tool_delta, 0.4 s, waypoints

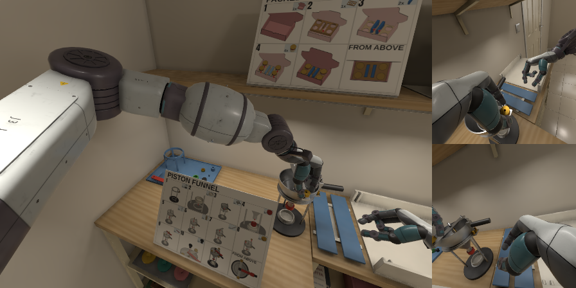R 492 521 330, -68 65 35, 46 0 89, 10, tips 21 37 153, 23 80 154, 8 54 93. L 301 426 402, 13 96 -23, -87 1 -49, 16, tips 21 -32 153, 23 -84 155, 9 -54 93. Base. Camera 696, 0 52 85, 100 0 0

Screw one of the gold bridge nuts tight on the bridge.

R500500500500500500501t500500500i500500500m500500500 L500501500513499451499t500500500i500500500m500500499 B500500500
